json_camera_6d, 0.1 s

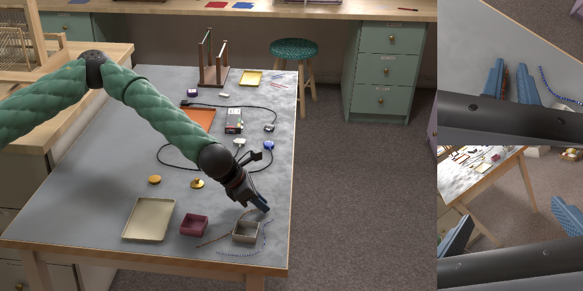R -537 408 565, 63 -13 77, 72 47 -51, 110. L 123 163 1316, 63 60 50, 17 52 -84, 20. Camera 1653, -2 -85 -53
{"right": {"position": [-0.537, 0.408, 0.565], "rotation": [0.290, -0.874, -0.390, 0.722, 0.467, -0.511], "gripper": 0.110}, "left": {"position": [0.123, 0.163, 1.316], "rotation": [0.759, -0.611, -0.225, 0.170, 0.519, -0.838], "gripper": 0.020}}

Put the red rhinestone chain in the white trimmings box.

{"right": {"position": [-0.537, 0.408, 0.565], "rotation": [0.289, -0.874, -0.390, 0.722, 0.467, -0.511], "gripper": 0.110}, "left": {"position": [0.124, 0.167, 1.320], "rotation": [0.758, -0.613, -0.224, 0.171, 0.518, -0.838], "gripper": 0.020}}
